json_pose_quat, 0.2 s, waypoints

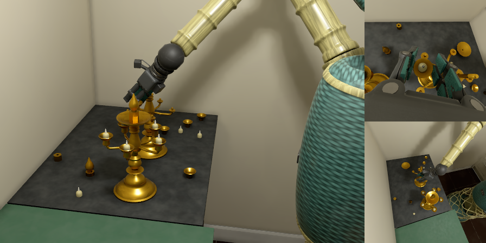R 804 -107 248, 63 -7 -77, -10 -99 0, 43. Camera 98 1031 772, 38 -83 -42, -90 -43 3
{"arm": {"position": [0.804, -0.107, 0.248], "rotation": [0.018, 0.940, -0.048, 0.339], "gripper": 0.043}}

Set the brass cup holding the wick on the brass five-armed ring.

{"arm": {"position": [0.816, -0.108, 0.248], "gripper": 0.033}}
